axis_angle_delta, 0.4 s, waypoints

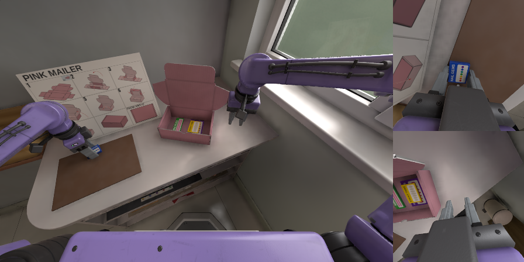R 476 -154 120, 8 -2 -100, -17 -99 0, 30. L 399 437 19, 0 0 -100, -78 -62 0, 46. Base. Head 0 52. Camera 126 0 499, 62 0 -78, 0 -100 0

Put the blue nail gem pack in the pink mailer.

left position: 1.0 -1.7 4.0; rotation: -0.01 0.00 1.00 3.0; gripper: 4.3
